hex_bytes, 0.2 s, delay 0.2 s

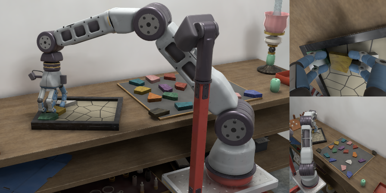R -331 591 1296, -2 99 -16, 21 16 96, 48, tips 19 -32 131, 18 32 131, -18 35 131, -18 -32 131. Camera 620, 0 38 93, 100 -1 0

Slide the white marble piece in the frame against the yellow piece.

8037F88038008007FF9DA8008008008008008008007F37FC800800800
